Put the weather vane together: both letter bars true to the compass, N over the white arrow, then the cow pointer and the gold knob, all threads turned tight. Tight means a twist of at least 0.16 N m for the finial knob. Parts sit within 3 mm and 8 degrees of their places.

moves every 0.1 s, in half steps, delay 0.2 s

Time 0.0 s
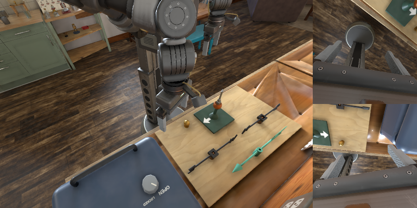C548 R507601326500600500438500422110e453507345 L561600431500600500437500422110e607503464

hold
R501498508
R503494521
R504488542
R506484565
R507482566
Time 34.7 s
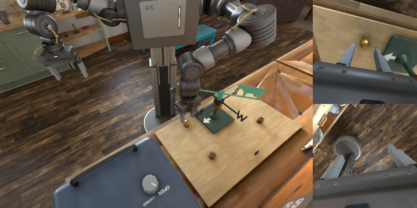C548 R400597384500600500400500495110e367503432 L527653360504600494585500552048e576553375

L499520502
L500534503
L502540501
L500536500
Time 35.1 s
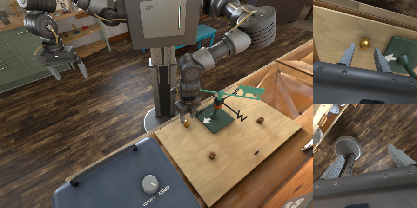C548 R400597384500600500400500495110e367503432 L527655361504600494585500552048e575556375

L499528502
L499514502
hold
hold
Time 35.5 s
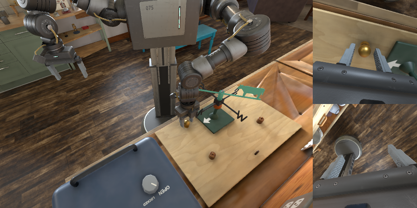C548 R400597384500600500400500495110e367503432 L527662361504600494585500552048e574561375

L502500501502498501460
L503500500502498501460
L501500498500500500460
L500500500500500500467
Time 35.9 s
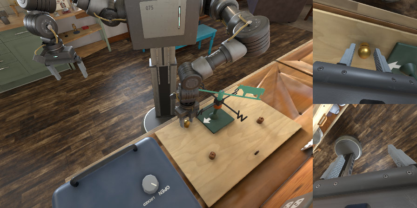C548 R400597384500600500400500495110e367503432 L527662361503600495585500553033e575561375

hold
L500500500500500500500
hold
L500500500
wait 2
L500486500
L500468500
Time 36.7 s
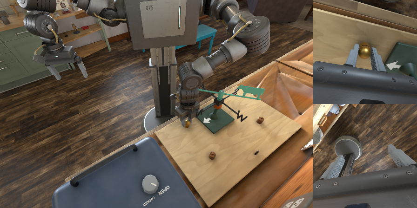C548 R400597384500600500400500495110e367503432 L527662361504600495585500553030e575561375

L500436500
L504408501500494500500
L516390506500472500500e522418508
L531386510500446500500e528400516
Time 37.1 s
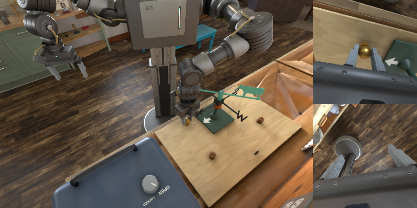C548 R400597384500600500400500495110e367503432 L527653361504600494585500553030e577553375

L544390513500418500500e530394523
L552404515503402500500e539408528
L557418516503394500500e542420530
L558430515503390500500e551442530
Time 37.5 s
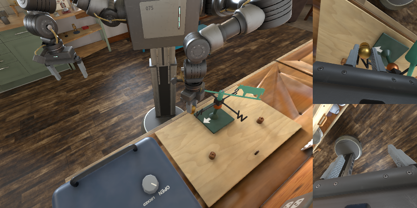C548 R400597384500600500400500495110e367503432 L533630363505600496554501584030e584532380

L558438515500390500500e551448533
L557444516500390500500e554452535
L555448518500392500500e555464534
L554452517502392501500e556466536
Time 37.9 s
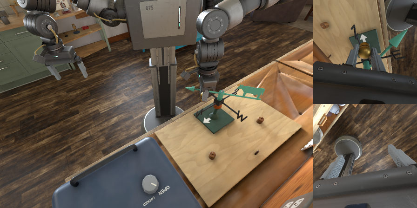C548 R400597384500600500400500495110e367503432 L545616366506600501479500598030e595521386

L555456515502392501500e555466541
L554464514500394500500e556478539
L548478514501404498500e554498529
L541492511500420500500e547510522
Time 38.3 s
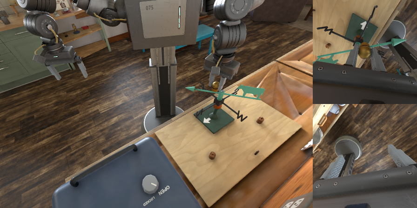C548 R400597384500600500400500495110e367503432 L556607369503600505417500555030e607515394

L525510505500448500500e531514510
L513522503500474500500
L504518501
L500506500500498500500
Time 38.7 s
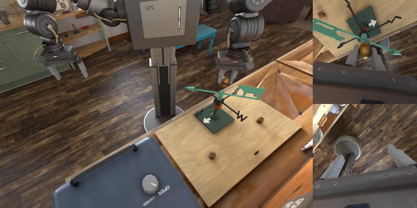C548 R400597384500600500400500495110e367503432 L564606371500600506400500509030e614517397

hold
hold
L500498500500500500500
L500504500500500500504
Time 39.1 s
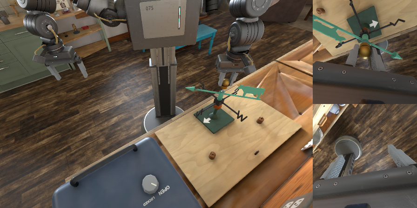C548 R400597384500600500400500495110e367503432 L564608371500600506400500507030e614518397

L500512500
L500518500
L500520500
L499518502
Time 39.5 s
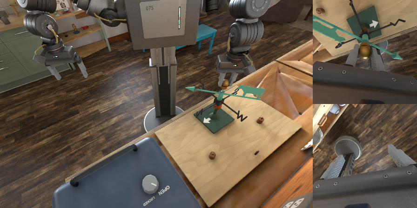C548 R400597384500600500400500495110e367503432 L564610371500600506400500507030e614520396

L499516502
L500512500
L500506500
hold
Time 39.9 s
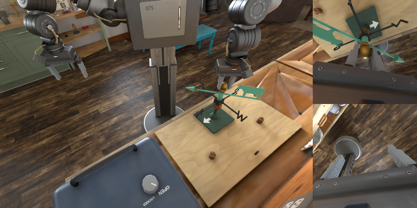C548 R400597384500600500400500495110e367503432 L564613371500600506400500507031e614522395

hold
L499502502500524500500
L499502502500552500500
L499502502500586500500e483486496
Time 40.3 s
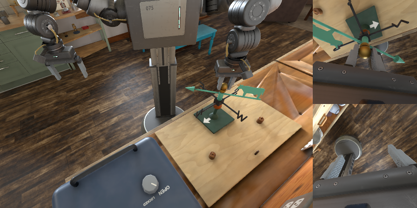C548 R400597384500600500400500495110e367503432 L564613371500600506401500512031e614522395

L499502502500608500500
L499502502500618500500
L499502502500622500500e482484500
L499502502500622500500
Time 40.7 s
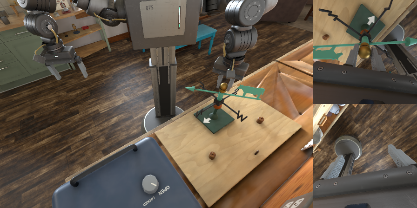C548 R400597384500600500400500495110e367503431 L563613371504600504433500574031e611519394

L499502502500622500500
L500502500500622500500e496488505
L502502501500622500500
L502502501500622500500
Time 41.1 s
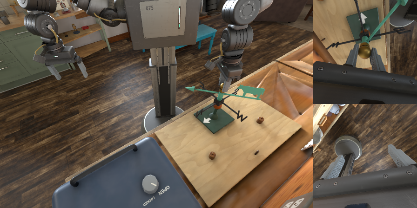C548 R400597384500600500400500495110e367503432 L563613372506600500513500599031e609516395

L502502501500622500500e511494509
L500502500500624500500
L501502498500622500500
L501502498500620500500e517498511
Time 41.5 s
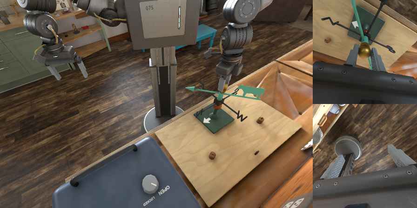C548 R400597384500600500400500495110e367503432 L564614372504600495585500552031e611515397

L501502498500620500500
L501502498500622500500
L501502498500622500500e514500509
L500502497500622500500
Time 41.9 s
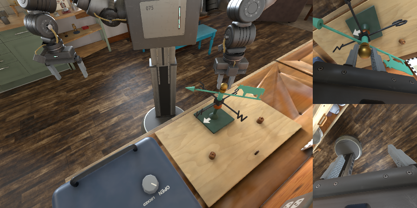C548 R400597384500600500400500495110e367503432 L564614372499600494595500469031e614515399

L500502497500622500500
L500502497500622500500e515520497
L500502497500622500500
L498502499500620500500
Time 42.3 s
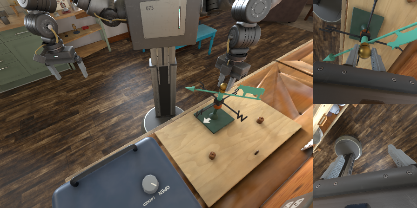C548 R400597384500600500400500495110e367503432 L564614372495600497537500407031e617516400

L497502497500622500500e488494495
L497502497502622501500
L497502497502622501500e480488493
L497502500500622500500
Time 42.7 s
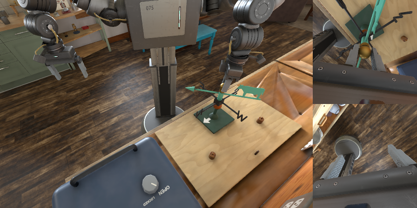C548 R400597384500600500400500495110e367503432 L564614371495600503453500412031e615516399

L497502500500614500500
L497502500500574500500
hold
hold
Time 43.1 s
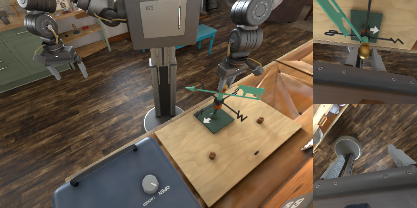C548 R400597384500600500400500495110e367503432 L564614371498600506406500467031e611514398

hold
hold
L500502500500500500510
L500502500500500500508
hold
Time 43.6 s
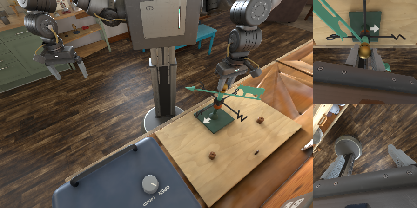C548 R400597384500600500400500495110e367503432 L564614371498600506405500470035e611514397

hold
L500500500500472500500e503498503
L502500501500424500500
L502498501498390499500
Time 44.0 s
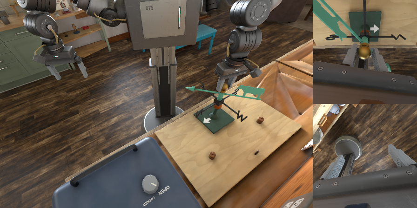C548 R400597384500600500400500495110e367503432 L564614371497600506407500463039e611514397

L502500501498378499500e519510505
L502500501498376499500
L500500503500376500500
L499500502500374500500e506504502
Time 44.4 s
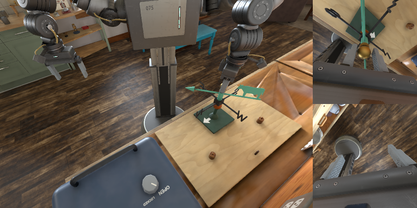C548 R400597384500600500400500495110e367503432 L564614371495600501465500406039e615516399

L500500503501376498500
L500500503501376498500
L499500502501376498500
L499500502501374498500e492502494
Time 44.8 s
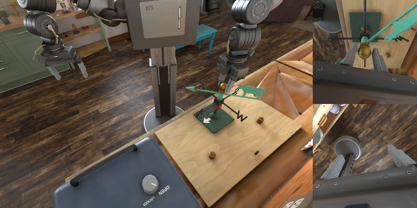C548 R400597384500600500400500495110e367503432 L564614372496600498551500414039e616517399

L499500502501376498500
L499500502501376498500
L497500500501376498500e492502494
L498500499502376501500
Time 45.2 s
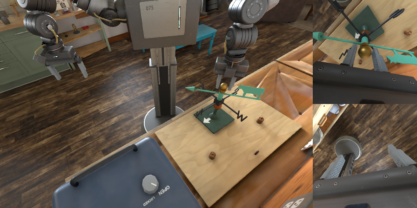C548 R400597384500600500400500495110e367503432 L564614372500600497599500487039e615518397

L498498499502374501500
L500500500502376501500e497504495
L500500500502376501500
L498500499502376501500
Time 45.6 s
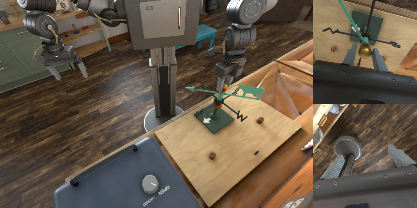C548 R400597384500600500400500495110e367503432 L564614372501600499572500570039e614519396

L498500499502374501500e503510497
L498500499500374500500
L501500498499376502500
L501500498499402502493e509506502
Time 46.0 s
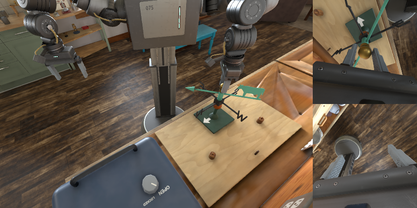C548 R400597384500600500400500495110e367503432 L563614371501600500491500600039e614521395

L500500500500450500500
hold
hold
L500500500500502500493
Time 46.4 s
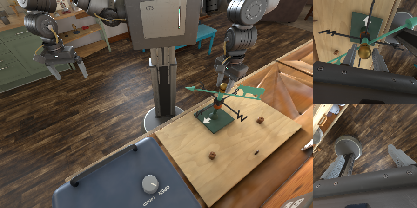C548 R400597384500600500400500495110e367503432 L563614371500600500448500586032e615522395

hold
hold
hold
L500500500500526500493
L499500502502574501504
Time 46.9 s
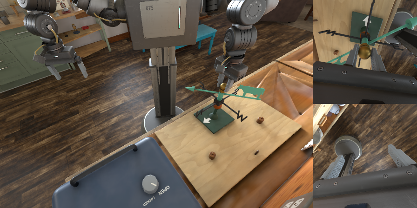C548 R400597384500600500400500495110e367503432 L563614371500600500449500586031e615522395

L500500503502610501500e500494503
L500500503502622501500
L502500501500624500500e496486505
L502500501500626500500
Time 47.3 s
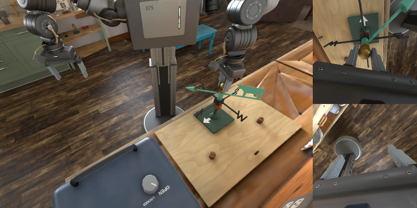C548 R400597384500600500400500495110e367503432 L563614372500600500503500600031e615521396

L502500501500624500500
L503500500500624500500
L503500500500626500500e495490503
L503500500500626500500
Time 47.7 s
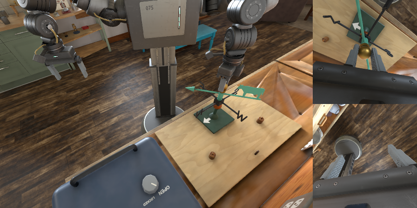C548 R400597384500600500400500495110e367503432 L563614372500600500579500561031e615520396

L501500498500624500500
L501500498500624500500e493490502
L501500498500624500500
L500500497500624500500
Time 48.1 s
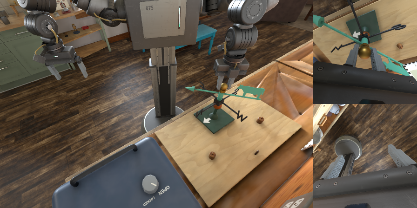C548 R400597384500600500400500495110e367503432 L564614372500600500597500475031e614518397

L500500497500624500500e493490502
L500500497500626500500
L498500496500626500500
L498500496500626500500e492490501
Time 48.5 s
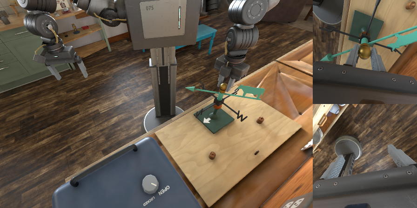C548 R400597384500600500400500495110e367503432 L564614372500600500542500409031e613516397

L497500497500626500500
L497500497500626500500
L497500497500626500500e494490500
L496500499500626500500
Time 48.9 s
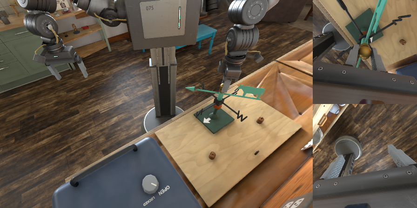C548 R400597384500600500400500495110e367503432 L564614371500600500455500411031e611514398

L497500500500598500500
L497500500500550500500
hold
hold
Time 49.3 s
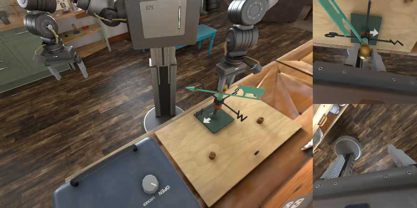C548 R400597384500600500400500495110e367503432 L564614371500600500406500467031e610513398

hold
L499500502500500500510
L499500502500500500508
hold
hold
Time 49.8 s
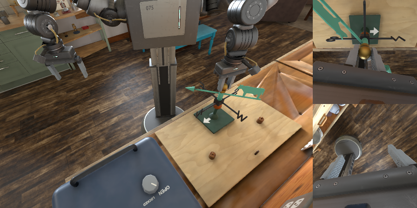C548 R400597384500600500400500495110e367503432 L564614371500600500405500470035e610513398

L500500500500472500500
L503500500500424500500e504502501
L504500501500390500500
L503500503499378502500
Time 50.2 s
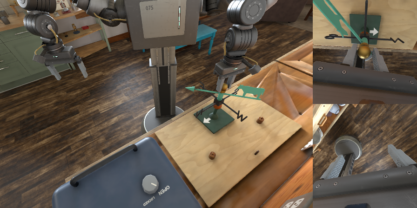C548 R400597384500600500400500495110e367503432 L564614371500600500415500448039e610513397

L500500503499376502500e507506501
L500500503500374500500
L500498503500374500500
L499500502500374500500
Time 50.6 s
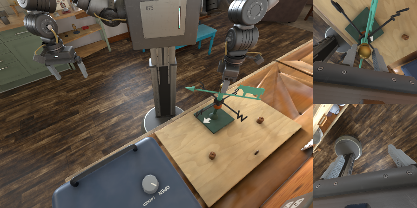C548 R400597384500600500400500495110e367503432 L564614371500600500486500401039e612515398

L499500502500376500500e501504498
L500500503500376500500
L499498502500376500500
L499500502500376500500
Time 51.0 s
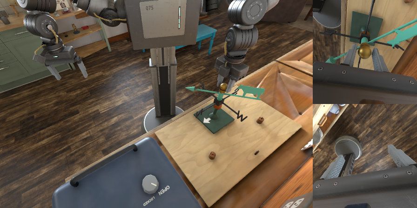C548 R400597384500600500400500495110e367503432 L564614372500600500569500428039e613516397

L499500502500376500500e501506498
L497500500500376500500
L497500500500376500500
L497500500500376500500e501508496
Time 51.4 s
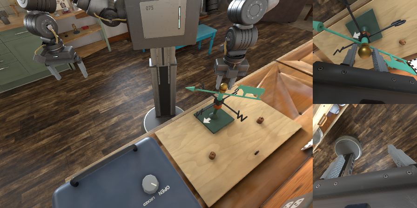C548 R400597384500600500400500495110e367503432 L564614372500600500600500509039e614518397

L498500499500376500500
L498500499500374500500
L498502499500376500500e501506498
L500500497500376500500
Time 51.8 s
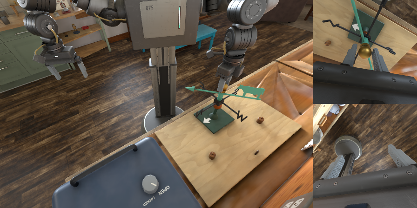C548 R400597384500600500400500495110e367503432 L563614372500600500555500584039e615521396

L501498498500376500500
L501498498500374500500e503508497
L501500498500402500493
L500502500500450500500
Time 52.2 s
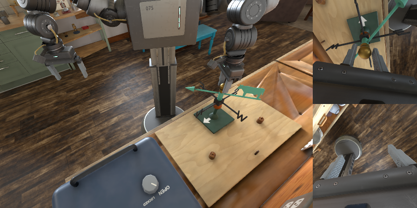C548 R400597384500600500400500495110e367503432 L563614371500600500469500595039e615522396

hold
L500500500
L500498500500502500493
hold
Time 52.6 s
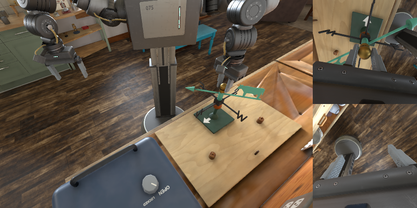C548 R400597384500600500400500495110e367503432 L563614371500600500449500586032e615523395

L500498500500500500493
hold
L500498500500526500500
L500500503500574500500e497492503
L500500503500610500500
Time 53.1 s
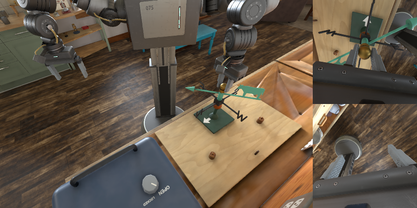C548 R400597384500600500400500495110e367503432 L563614371500600500450500587030e615523395

L500498503500622500500
L502498501500626500500e495488503
L502500501500626500500
L502500501500624500500
